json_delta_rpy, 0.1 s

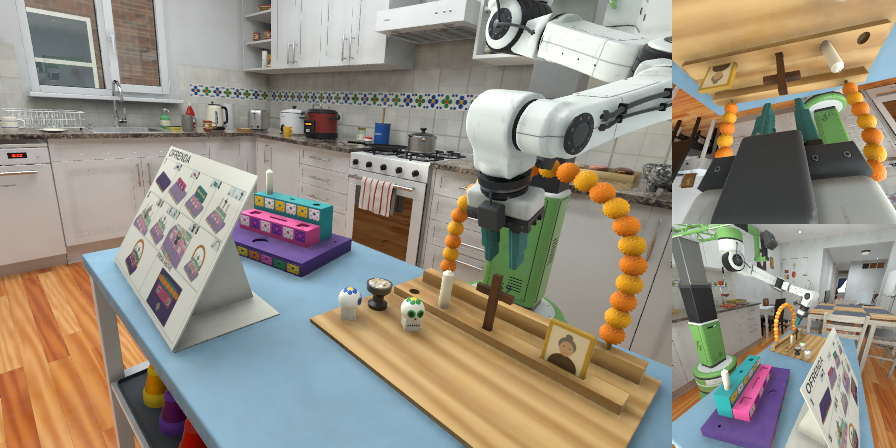R 709 189 162, -37 4 -93, -11 -99 0, 31. Base. Camera 1300 370 375, -69 -65 -30, -70 71 6

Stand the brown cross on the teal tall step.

{"arm": {"position": {"x": 1.0, "y": -0.6, "z": -6.7}, "rotation": {"roll": 0.2, "pitch": 0.1, "yaw": -0.2}}}
